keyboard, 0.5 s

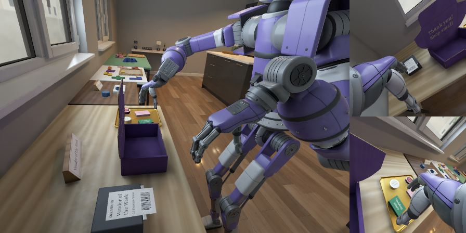R -105 324 812, 0 100 0, -80 0 61, 85, tips 15 -3 124, 21 96 126, 4 97 125, -12 98 122. L 128 241 337, 0 100 0, 98 0 21, 96, tips 15 12 123, 21 -106 124, 4 -106 125, -13 -107 122. Camera 461, 4 43 90, 100 -10 0

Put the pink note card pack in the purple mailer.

R> a38 f47 w97 e20
